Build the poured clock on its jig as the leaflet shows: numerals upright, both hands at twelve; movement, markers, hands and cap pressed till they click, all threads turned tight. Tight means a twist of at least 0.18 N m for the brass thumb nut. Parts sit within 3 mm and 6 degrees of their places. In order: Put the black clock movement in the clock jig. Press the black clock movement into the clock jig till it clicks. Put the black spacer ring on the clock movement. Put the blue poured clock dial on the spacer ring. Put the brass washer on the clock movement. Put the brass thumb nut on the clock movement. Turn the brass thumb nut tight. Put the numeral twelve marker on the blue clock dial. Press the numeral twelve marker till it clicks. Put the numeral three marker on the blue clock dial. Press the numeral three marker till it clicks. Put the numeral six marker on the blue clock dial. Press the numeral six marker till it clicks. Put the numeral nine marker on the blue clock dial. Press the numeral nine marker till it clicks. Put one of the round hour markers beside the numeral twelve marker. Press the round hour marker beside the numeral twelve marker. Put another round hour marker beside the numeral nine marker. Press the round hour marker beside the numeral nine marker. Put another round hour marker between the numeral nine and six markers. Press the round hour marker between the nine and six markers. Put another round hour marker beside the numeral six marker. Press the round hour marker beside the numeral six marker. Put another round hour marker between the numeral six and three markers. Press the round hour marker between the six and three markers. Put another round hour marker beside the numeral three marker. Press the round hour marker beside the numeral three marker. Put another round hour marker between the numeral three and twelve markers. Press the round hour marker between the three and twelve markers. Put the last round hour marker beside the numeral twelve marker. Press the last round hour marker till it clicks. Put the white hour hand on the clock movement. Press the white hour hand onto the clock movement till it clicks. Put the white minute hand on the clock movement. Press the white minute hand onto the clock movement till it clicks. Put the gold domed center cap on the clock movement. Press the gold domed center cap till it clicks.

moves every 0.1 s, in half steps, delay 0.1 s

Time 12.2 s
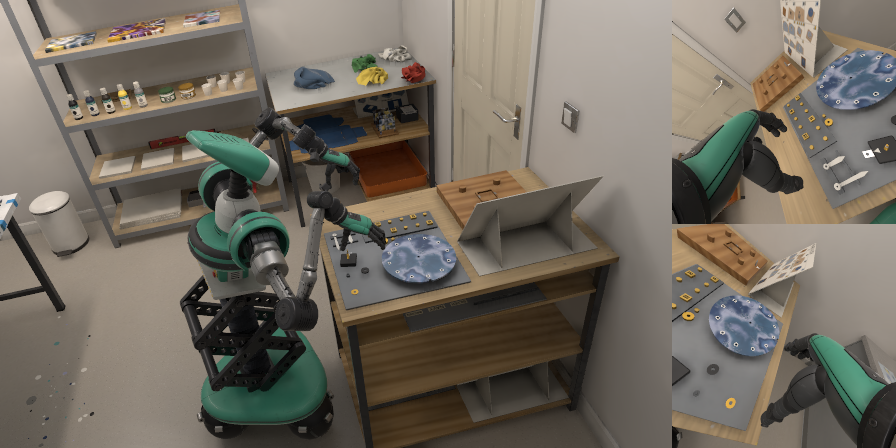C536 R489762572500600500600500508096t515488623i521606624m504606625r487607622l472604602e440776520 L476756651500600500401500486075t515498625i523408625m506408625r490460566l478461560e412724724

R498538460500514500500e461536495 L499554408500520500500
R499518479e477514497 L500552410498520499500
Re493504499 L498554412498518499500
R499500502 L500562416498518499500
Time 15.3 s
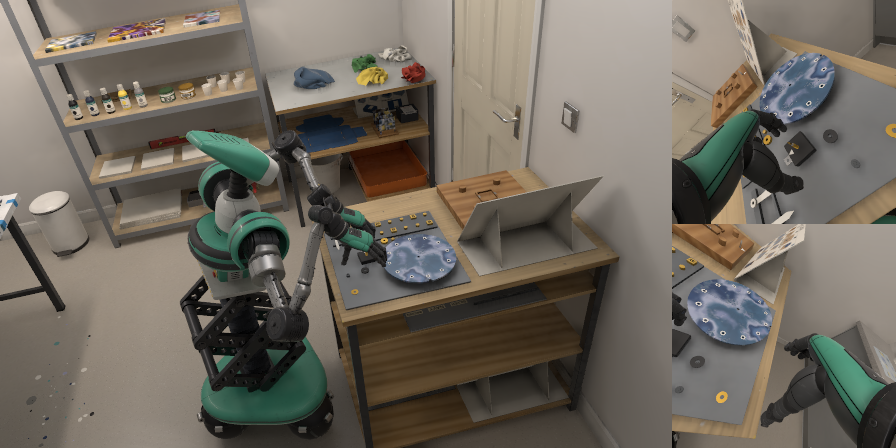C536 R489769565500600500600500500096t515488623i521606624m504606625r487607622l472604602e432784519 L484791615500600499400500496075t515498625i523408625m506408625r490460566l478461560e430736696

L524500501500478500500
L527500501502476501500
L523500500501478498500e510518475
L514500501501486498500e508520486
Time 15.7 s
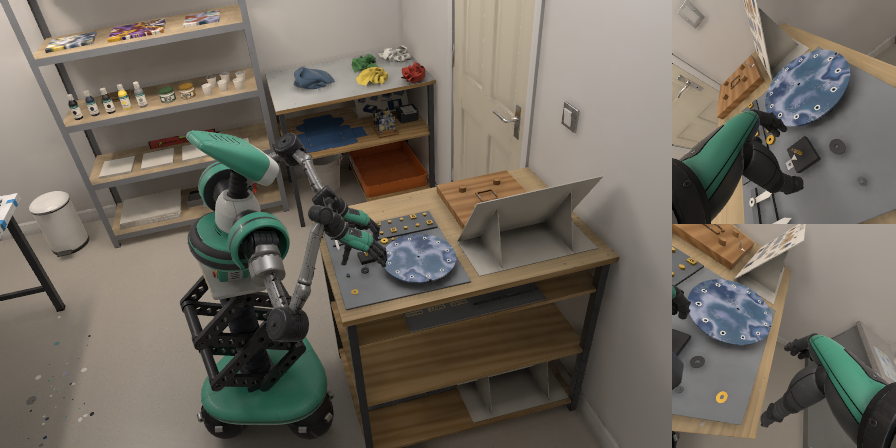C536 R489769565500600500600500500096t515488623i521606624m504606625r487607622l472604602e432784519 L489791615499600500402499482075t515498625i523408625m506408625r490460566l478461560e431736691

L506500502500494500500
hold
L500498500
hold
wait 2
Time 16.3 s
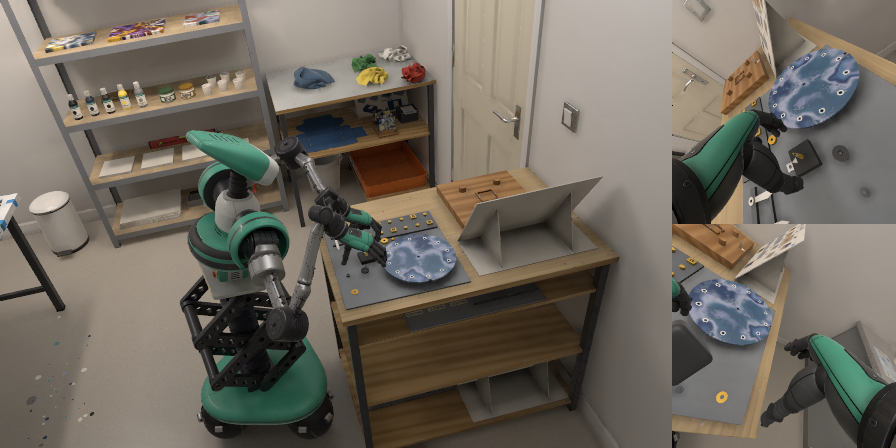C536 R489769565500600500600500500096t515488623i521606624m504606625r487607622l472604602e432784519 L490791616500600500403500477075t515498625i523408625m506408625r490460566l478461560e432739689

L500524500
L501548498e509530502
L501552498e512544504
L500538500e509536505
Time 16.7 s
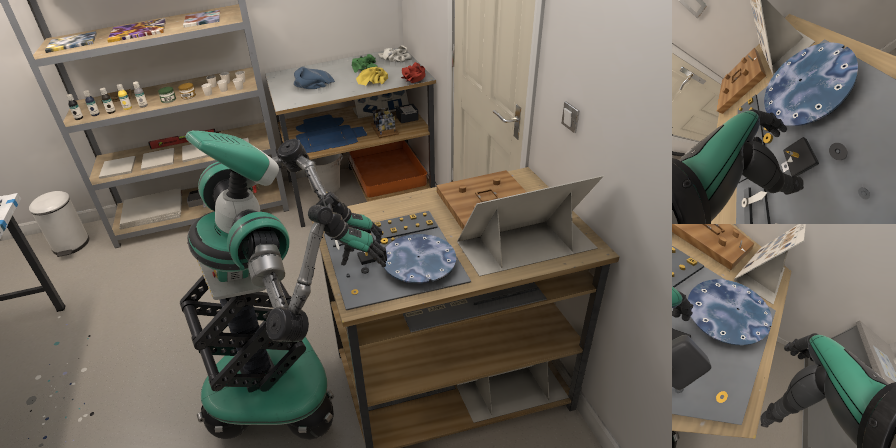C536 R489769565500600500600500500096t515488623i521606624m504606625r487607622l472604602e432784519 L490797615500600500403500477075t515498625i523408625m506408625r490460566l478461560e433742689

L499522502e505522504
L499510502e503516502
Le503512500
hold
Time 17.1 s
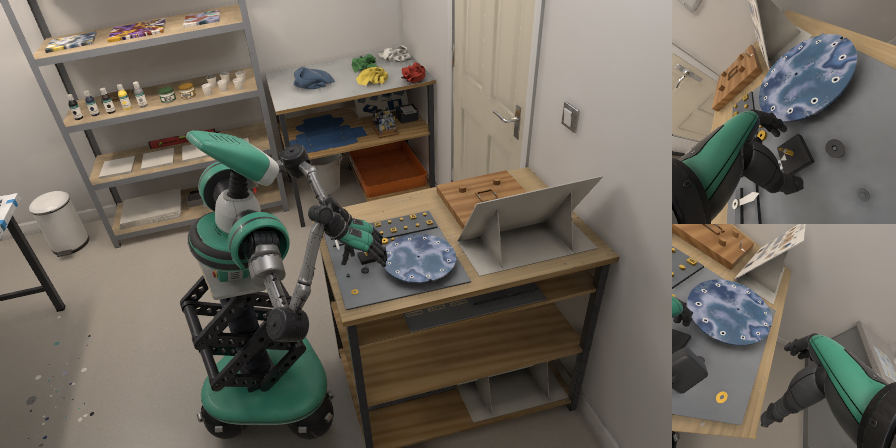C536 R489769565500600500600500500096t515488623i521606624m504606625r487607622l472604602e432784519 L490802615500600500403499477075t515498625i523408625m506408625r490460566l478461560e434747690

hold
hold
L498500499
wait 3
L500502500
L499506502
L499508502
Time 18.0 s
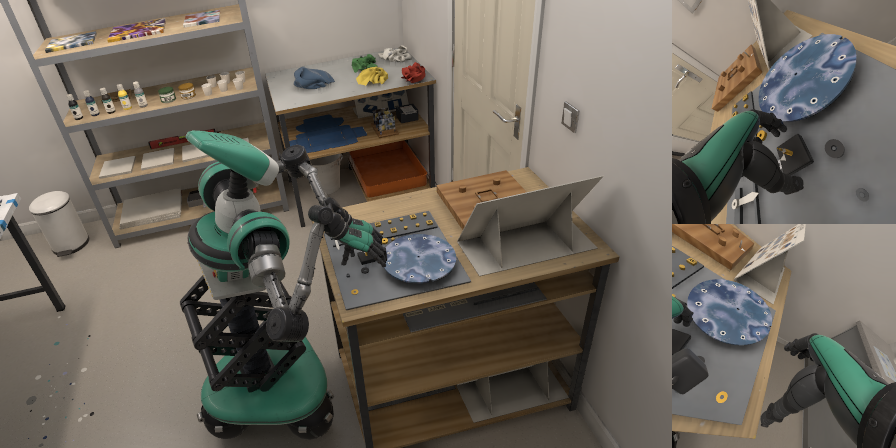C536 R489769565500600500600500500096t515488623i521606624m504606625r487607622l472604602e432784519 L490802615500600500403500477075t515498625i523408625m506408625r490460566l478461560e434748690

L500508500
L500508500
L498510499e502512501
L497510500e503520502
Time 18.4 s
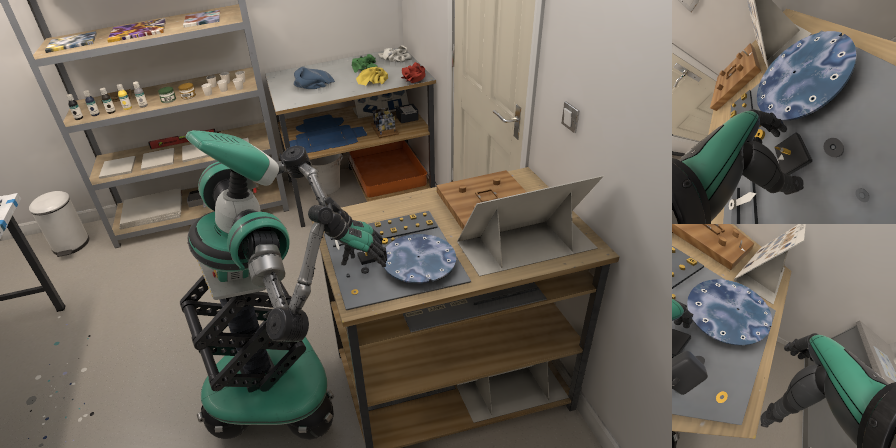C536 R489769565500600500600500500096t515488623i521606624m504606625r487607622l472604602e432784519 L490804615500600500403500477075t515498625i523408625m506408625r490460566l478461560e435750690

L500508500e503522502
L500508500e503516500
L500508500e502510501
L499510502
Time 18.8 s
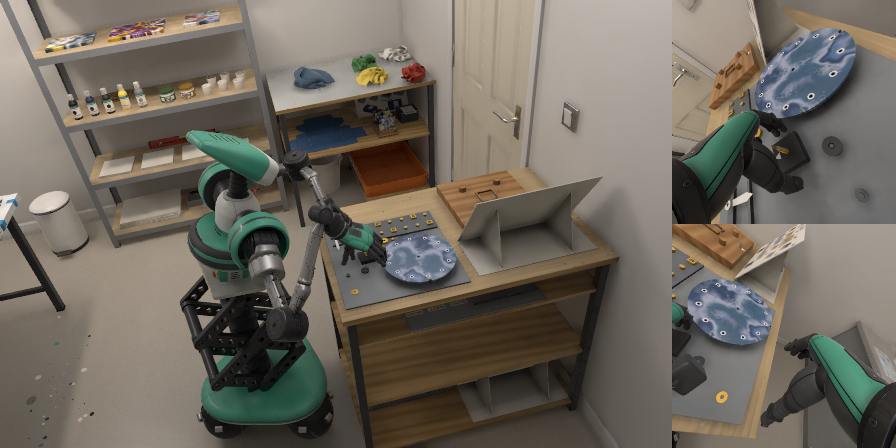C536 R489769565500600500600500500096t515488623i521606624m504606625r487607622l472604602e432784519 L490806615500600500403500477075t515498625i523408625m506408625r490460566l478461560e435753690

L499510502
L500508500
L500508500
L500508500
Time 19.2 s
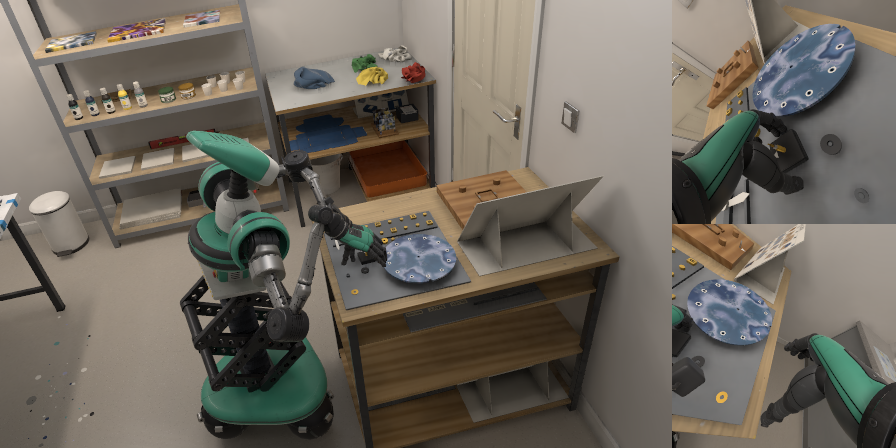C536 R489769565500600500600500500096t515488623i521606624m504606625r487607622l472604602e432784519 L490808615500600500403500477075t515498625i523408625m506408625r490460566l478461560e435754691

L500508500e501512498
L500498500e500500500
hold
hold
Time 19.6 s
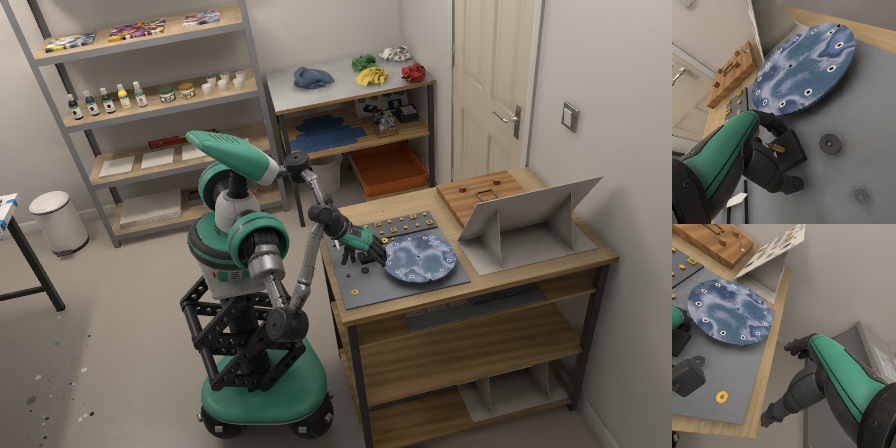C536 R489769565500600500600500500096t515488623i521606624m504606625r487607622l472604602e432784519 L490808615500600500403500477076t515498625i523408625m506408625r490460566l478461560e435755691

hold
hold
hold
L499496502
L499492502t500498500i500504500m500503500
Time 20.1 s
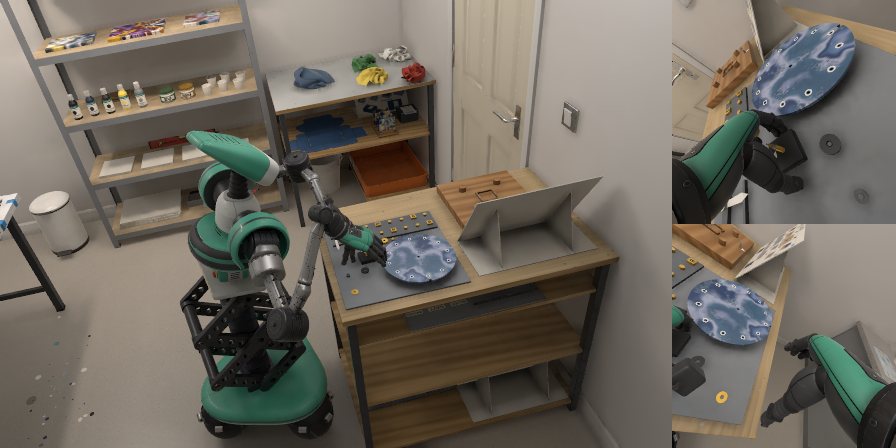C536 R489769565500600500600500500096t515488623i521606624m504606625r487607622l472604602e432784519 L490808615500600500403500477075t515498625i523408625m506408625r490460566l478461560e435755691

L500492500t500492500i500509500m500508500
Lt500489500i500513500m500512500
L498498499t500489500i500513500m500512500
Lt500490500i500505500m500510500
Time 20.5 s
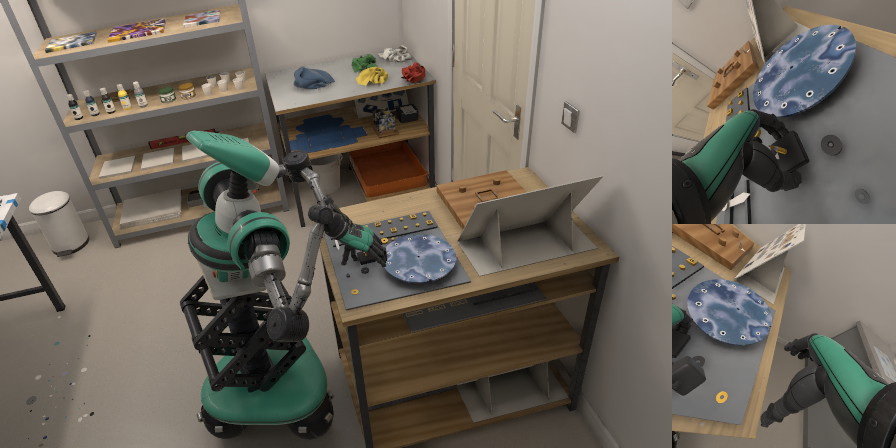C536 R489769565500600500600500500096t515488623i521606624m504606625r487607622l472604602e432784519 L490807615500600500403500477056t515490625i523419625m506418625r490460566l478461560e435754691

Lt500502500i501500500m501500500
Lt501491499i500504500m500503499r500500499l501500499
Lt501481498i499509499m500508498r500500497l501500497
L500498500t502473495i499513498m499512497
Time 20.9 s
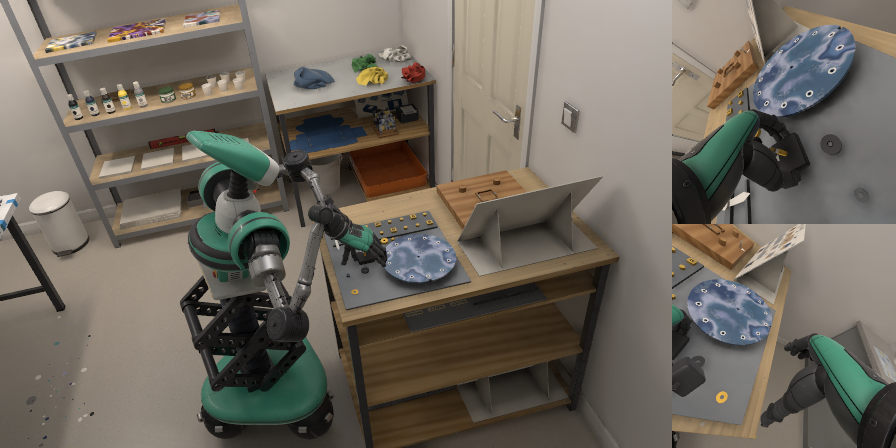C536 R489769565500600500600500500096t515488623i521606624m504606625r487607622l472604602e432784519 L490807615500600500403500477052t515488625i524421625m506420625r490460565l479461559e435754691

L500494500t501475496r500500497l501500497
L500488500t502473495i499515498m500515497r500500497
Ll501500498
Lr500500497l500500498
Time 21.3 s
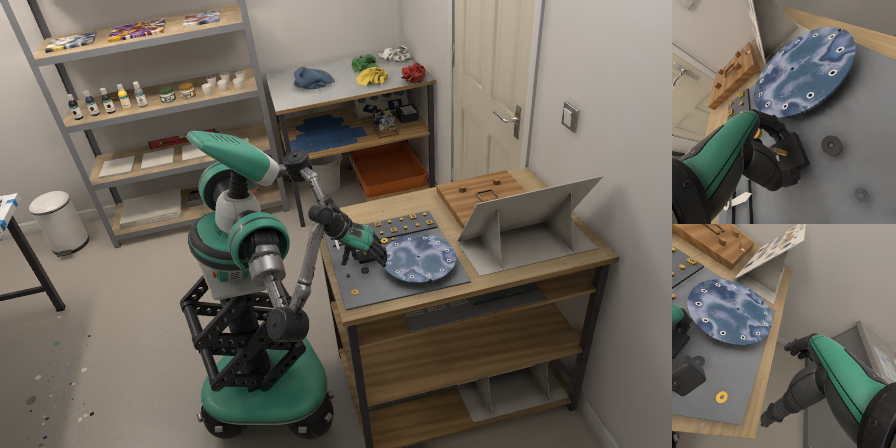C536 R489769565500600500600500500096t515488623i521606624m504606625r487607622l472604602e432784519 L490806615500600500403500477050t515487625i524422625m506421625r490460561l479461556e435754691

hold
Lm499514496r500499497l500500498
L499494502
L499468502
L500438500r500499498l500499499
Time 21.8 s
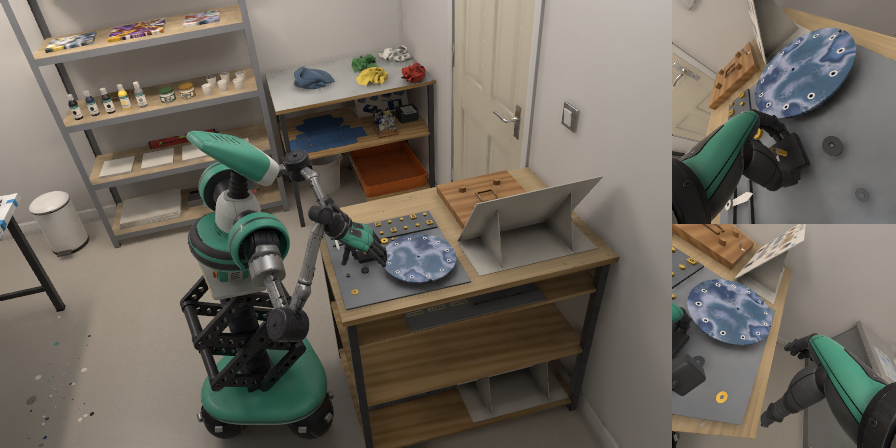C536 R489769565500600500600500500096t515488623i521606624m504606625r487607622l472604602e432784519 L490805616500600500403500477050t515487625i524422626m506422626r490459558l479461553e435753691

L499412502e491446495
L495400509500502500500e480414502
L487410536500508500500r499498499l500499499e475420539
L475432564500516500500
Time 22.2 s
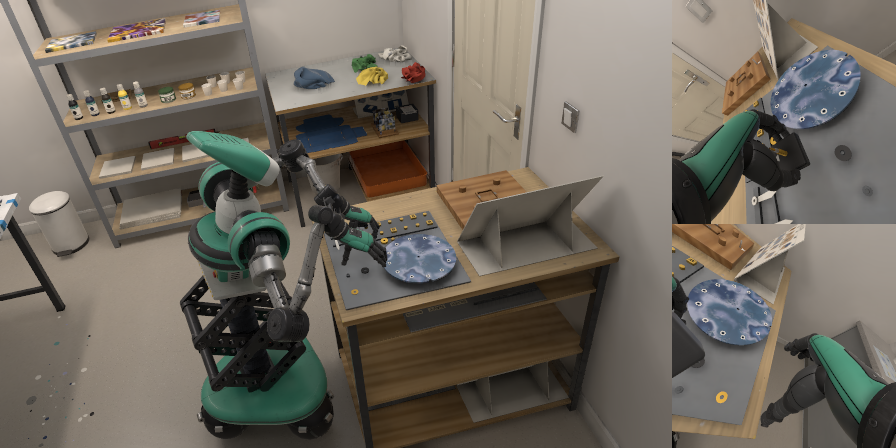C536 R489769565500600500600500500096t515488623i521606624m504606625r487607622l472604602e432784519 L490787617500600500402500478050t516487625i524422626m506422626r490458556l478460552e433743691

L467462589500524500500
L465486602499528502500
L464496607499530502500
L462500605502528501500
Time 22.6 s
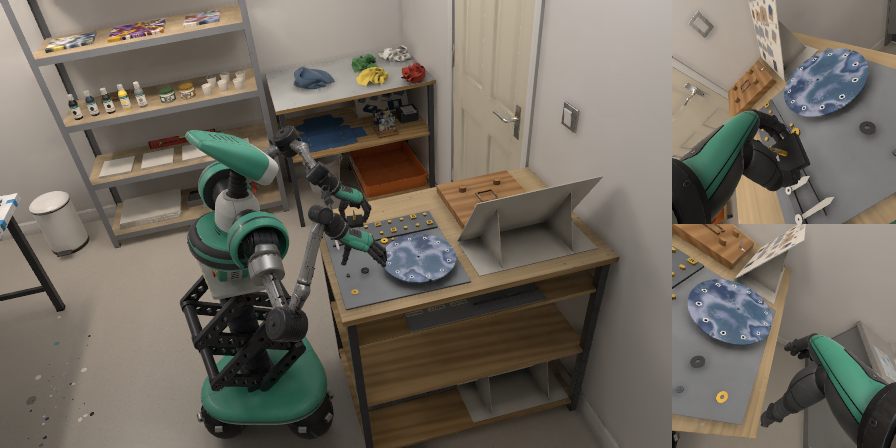C536 R489769565500600500600500500096t515488623i521606624m504606625r487607622l472604602e432784519 L483780636500600499400500495050t516487625i524422626m506422626r490457556l478459551e427738711

L461500604502528501500
L461500604500528503500
L461502604500528503500
L462502605500528503500e409534586
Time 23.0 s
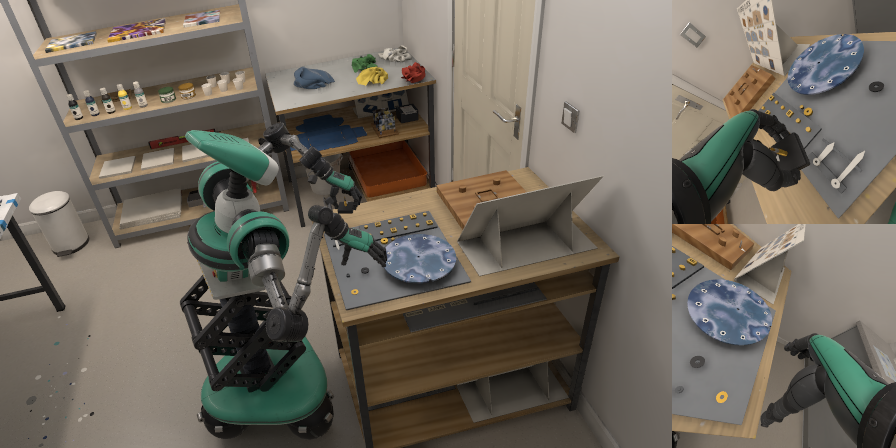C536 R489769565500600501600500500096t515488623i521606624m504606625r487607622l472604602e432784519 L476780658500600500401500516050t516487625i524422626m506422626r490457556l478459551e414744735

L462500605499528502500e403530574
L462500605499528502500e403534561
L462498603500528500500e402530550
L461500604502528501500
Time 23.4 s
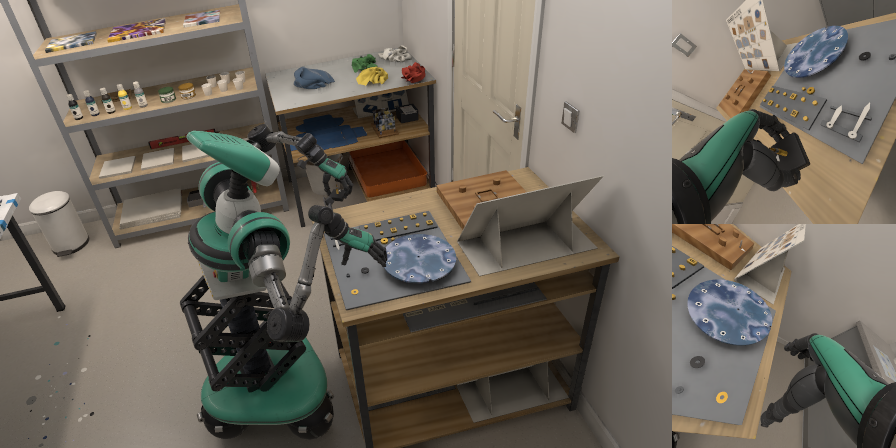C536 R489769565500600500600500500096t515488623i521606624m504606625r487607622l472604602e432784519 L468780680500600499406500535050t516487625i524422626m506422626r490457556l478459551e394752751

L461500604500528503500
L463500604499528502500
L463500604499528502500
L462500605502528501500
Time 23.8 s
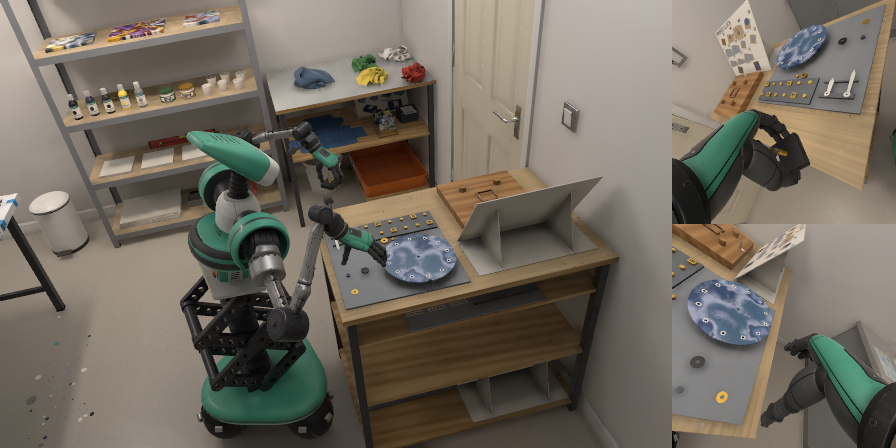C536 R489769565500600500600500500096t515488623i521606624m504606625r487607622l472604602e433784519 L461780702500600499415501553050t516487625i524422626m506422626r490457556l478459551e375757758

L462500605502528501500e439504503
L463500604500528500500
L462498603500528500500
L462500603500528503500
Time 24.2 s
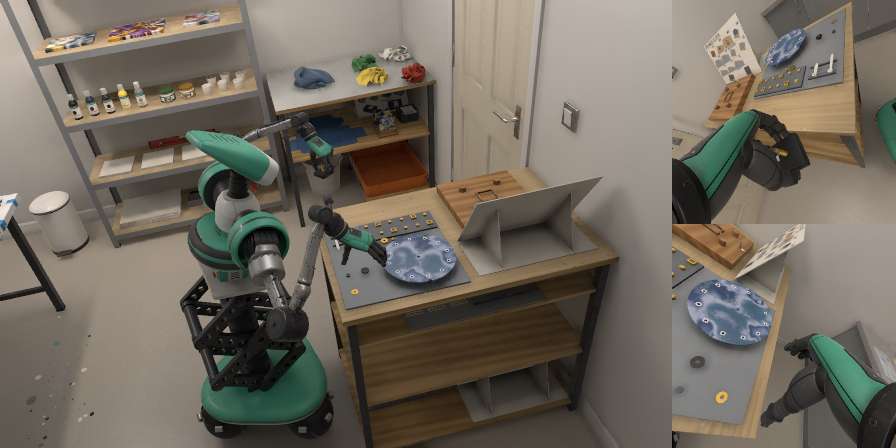C536 R489769565500600500600500500096t515488623i521606624m504606625r487607622l472604602e432784519 L453780724501600500428501569050t516487625i524422626m506422626r490457556l478459551e362759759

L463500604500528503500
L463500604502528501500
L462500603500528500500
L463498601500528500500e512492502
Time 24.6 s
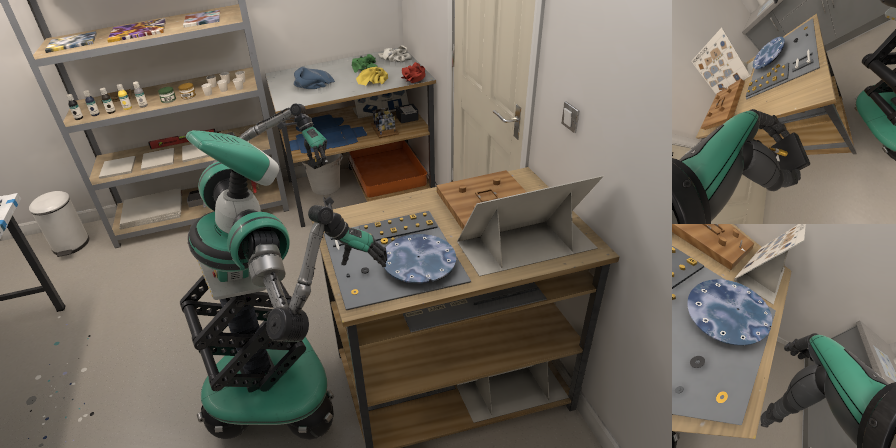C536 R489769565500600500600500500096t515488623i521606624m504606625r487607622l472604602e432784519 L446780746500600499443501582050t516487625i524422626m506422626r490457556l478459551e357761759

L468500589502526501500
L476498573502520501500
L486498540502512501500
L494500513
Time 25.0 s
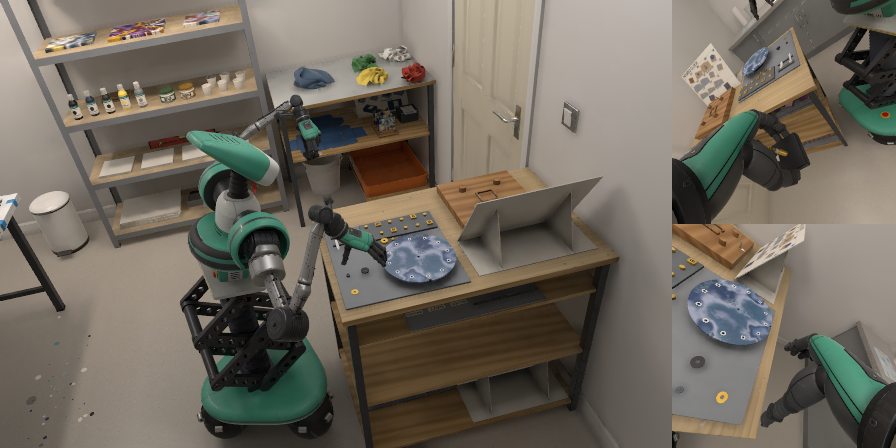C536 R489769565500600500600500500096t515488623i521606624m504606625r487607622l472604602e432784519 L440780763501600499457502590050t516487625i524422626m506422626r490457556l478459551e360760759

L500500500
hold
L501498498502500501500
B500503497
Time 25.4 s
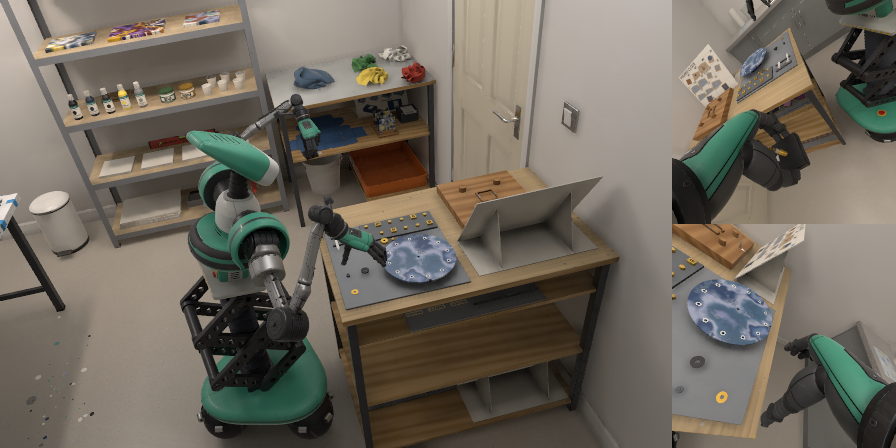C536 R489769565500600500600500500096t515488623i521606624m504606625r487607622l472604602e432784519 L440780764500600499458501591050t516487625i524422626m506422626r490457556l478459551e361760759

B499509491
L499500502 B499516485
B498523479
B498529473
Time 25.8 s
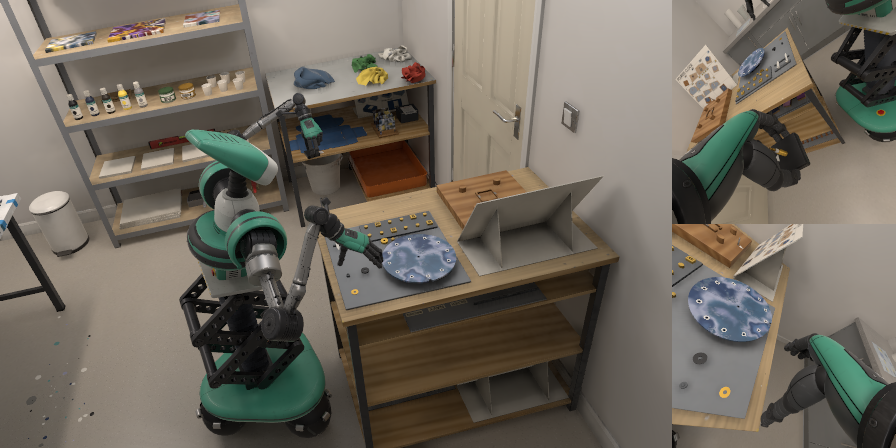C536 R485769565500600501600500497096t515488623i521606624m504606625r487607622l472604602e428784521 L442780765500600500461500592050t516487625i524422626m506422626r490457556l478459551e362760762

B498535467
B498541461
B498546456
B498551452
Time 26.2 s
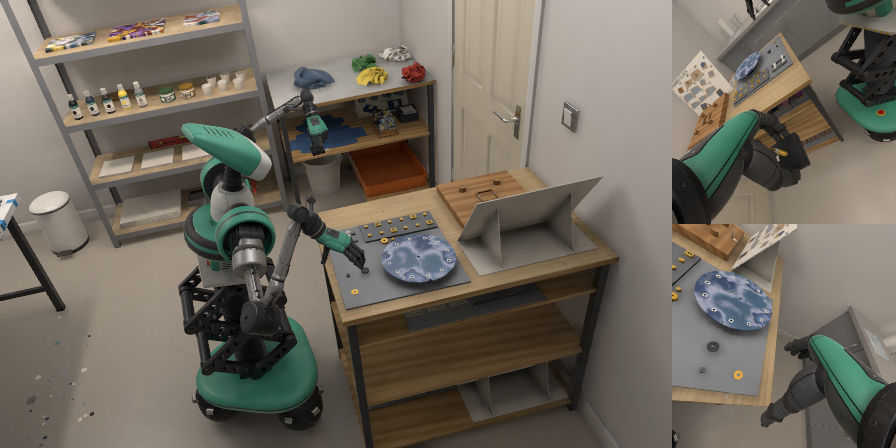C536 R469769567500600501599500485096t515488623i521606624m504606625r487607622l472604602e406784531 L449780771500600500472500596050t516487625i524422626m506422626r490457556l478459551e371760779

B498555449
B497558445
B497561442
B498563440
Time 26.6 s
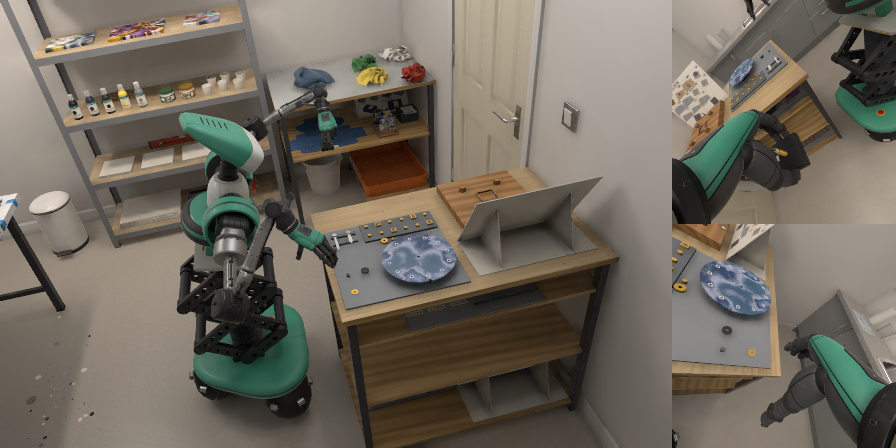C536 R450769573500600500596500472096t515488623i521606624m504606625r487607622l472604602e386784543 L459780778500600500485500599050t516487625i524422626m506422626r490457556l478459551e380760793

B498564439
B498565439
B498565439
B498564440
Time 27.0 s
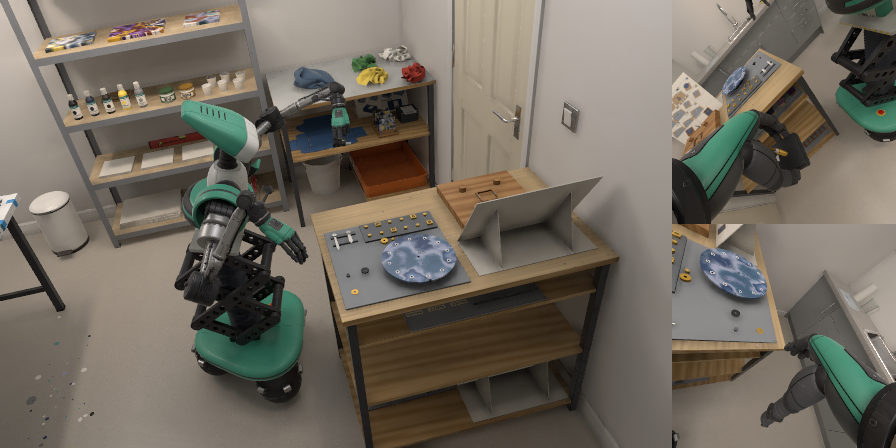C536 R428769584500600501590500455096t515488623i521606624m504606625r487607622l472604602e360784565 L472780784500600500503500600050t516487625i524422626m506422626r490457556l478459551e397760813

B497562442
B497559444
B498556447
B498553450
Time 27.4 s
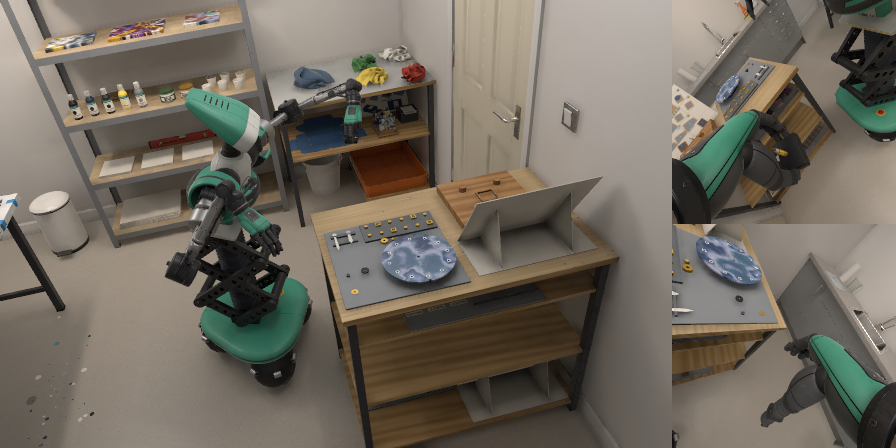C536 R407769600500600500580500440096t515488623i521606624m504606625r487607622l472604602e334784598 L488780788500600500521500598050t516487625i524422626m506422626r490457556l478459551e422760832

B498549454
B498543459
B498537465
B498532470
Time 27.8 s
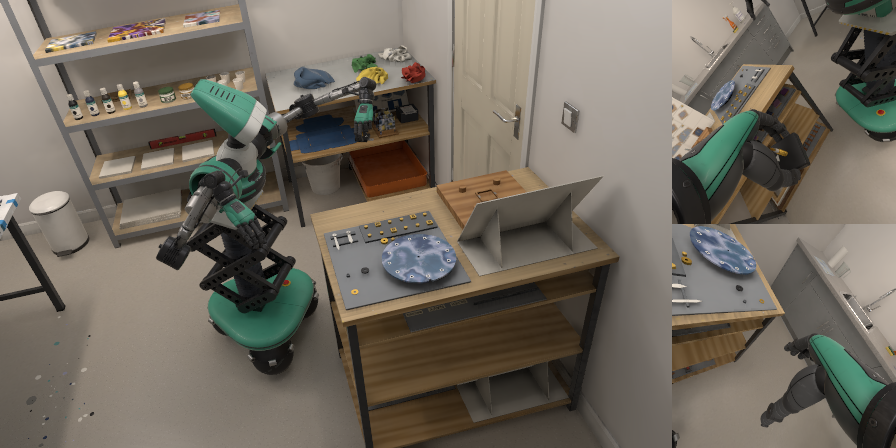C536 R396769611500600500573500431096t515488623i521606624m504606625r487607622l472604602e325784614 L497780789500600500532500595050t516487625i524422626m506422626r490457556l478459551e435760839

B498526475
B498519482
B499512489
B500506495
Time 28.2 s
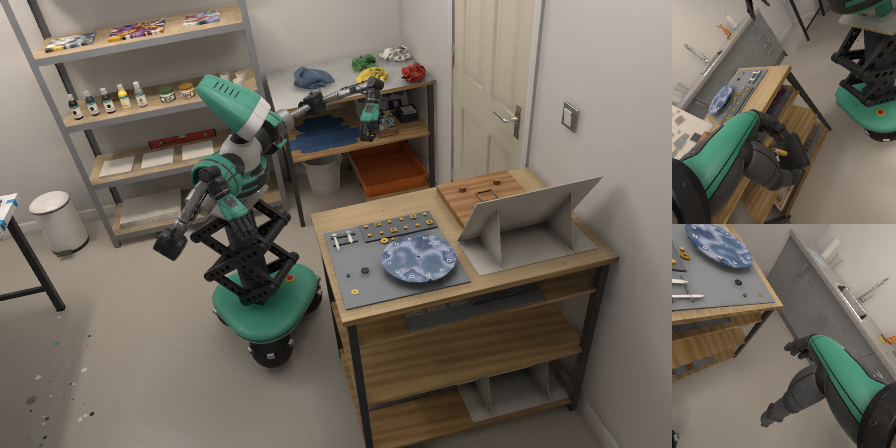C536 R390769618500600500568500427096t515488623i521606624m504606625r487607622l472604602e318784627 L503780789500600500538500592050t516487625i524422626m506422626r490457556l478459551e445760843

B501504495
B504508491
B508515484
B512522477
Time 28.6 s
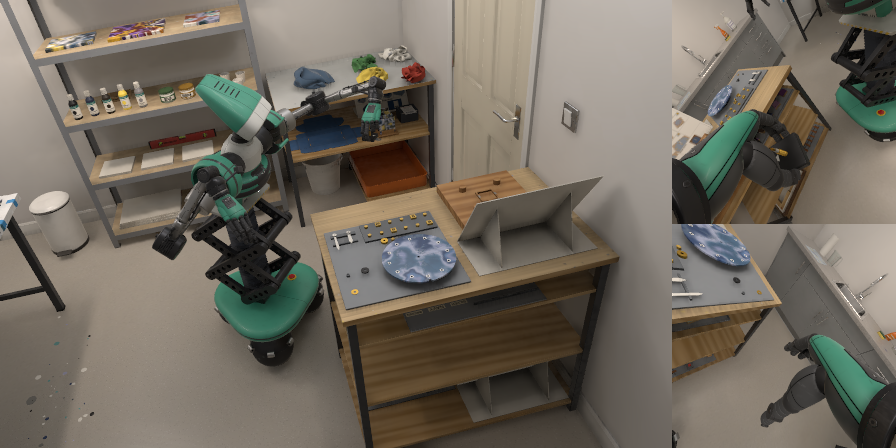C536 R389769618500600501566500425096t515488623i521606624m504606625r487607622l472604602e317784631 L505779787500600500540500592050t516487625i524422626m506422626r490457556l478459551e449760844

B515529470
B518535464
B521541458
B525546451
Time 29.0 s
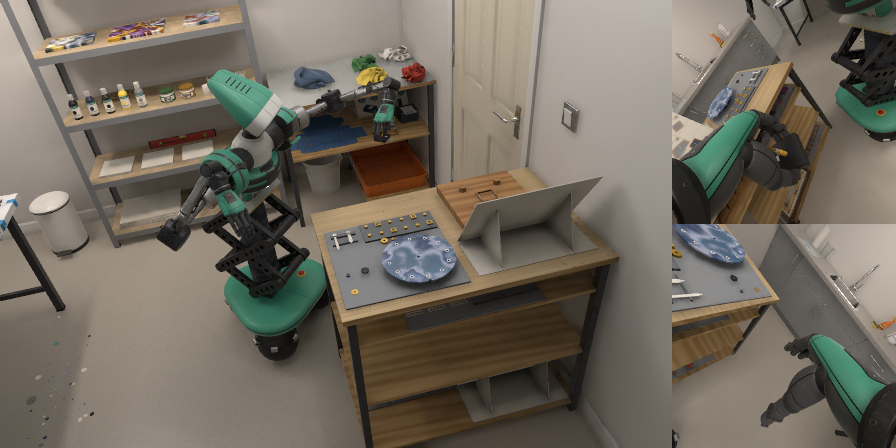C536 R388769627500600500558500418096t515488623i521606624m504606625r487607622l472604602e318784647 L522780782500600500550500587050t516487625i524422626m506422626r490457556l478459551e473760843

B528551446
L504502501 B530554442
B532558438
B534561435
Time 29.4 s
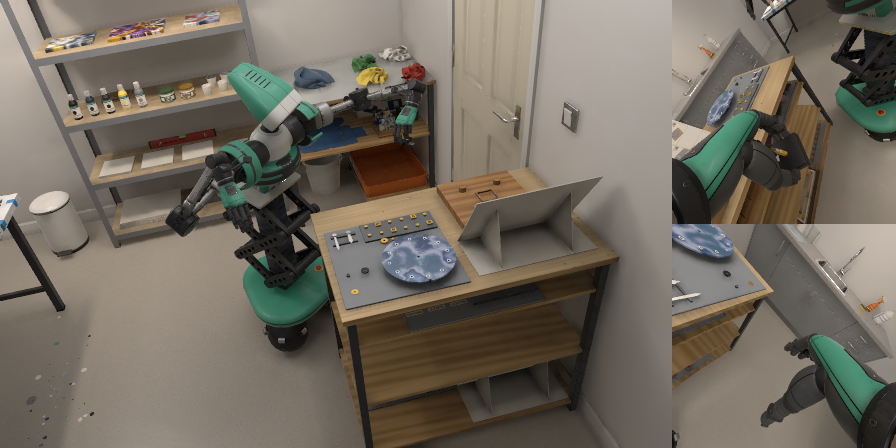C536 R388769637500600500545500411096t515488623i521606624m504606625r487607622l472604602e321784664 L543780771500600500562500579050t516487625i524422626m506422626r490457556l478459551e498760840

B535563433
B536564432
B537565430
B537565430
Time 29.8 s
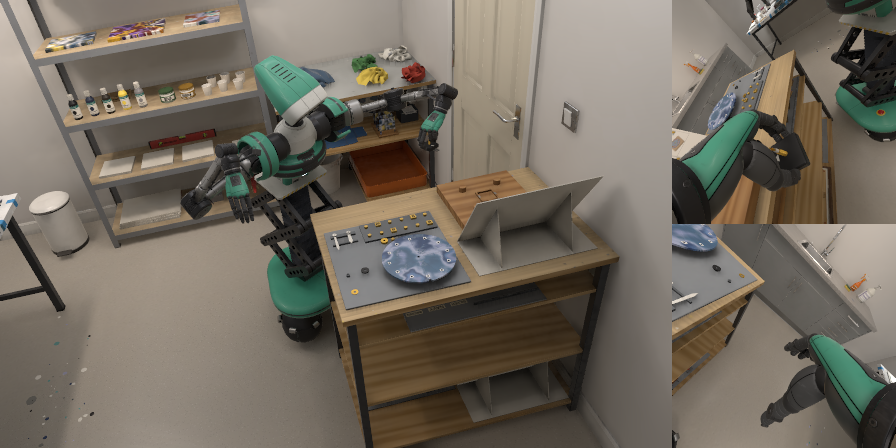C536 R390769652500600500524500403096t515488623i521606624m504606625r487607622l472604602e332784696 L571780749500600500578500563050t516487625i524422626m506422626r490457556l478459551e547760824

B536565431
B535563433
B533561435
B532558439
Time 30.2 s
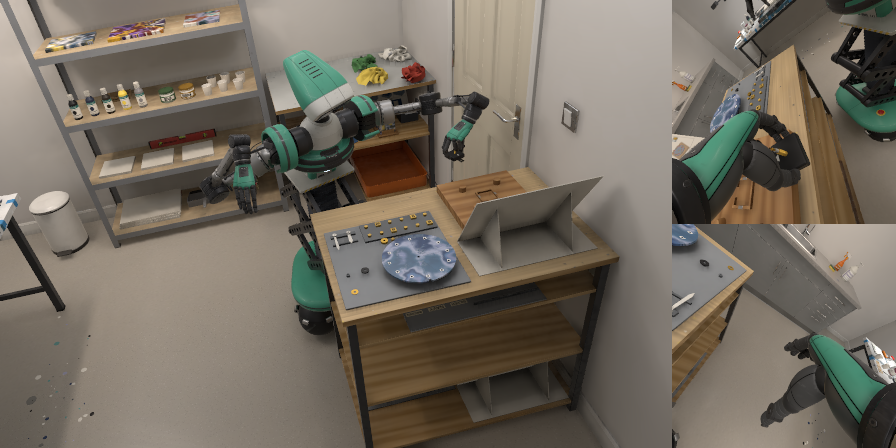C536 R395769665500600500505500400096t515488623i521606624m504606625r487607622l472604602e346784719 L591780724500600500589500546050t516487625i524422626m506422626r490457556l478459551e582760802

B530555443
B528550447
B524545451
B521540457
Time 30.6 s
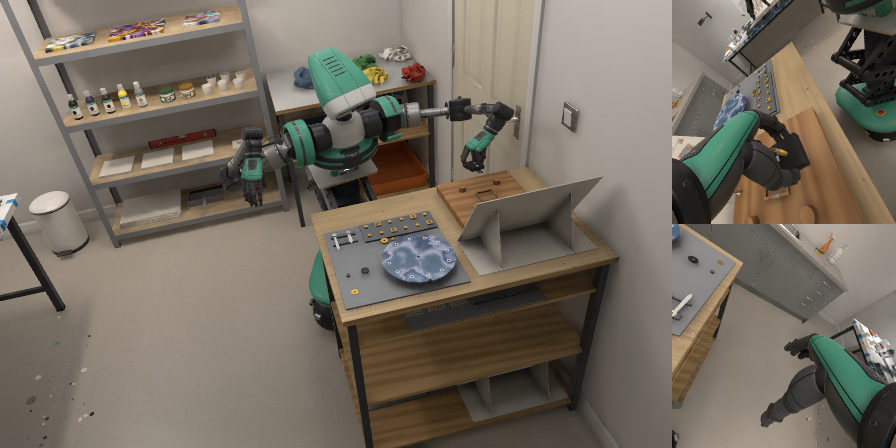C536 R400769673500600500491500400096t515488623i521606624m504606625r487607622l472604602e358784732 L603780704500600500594500534050t516487625i524422626m506422625r490457556l478459551e602760786

B518535464
B515529470
B511522477
B508515484
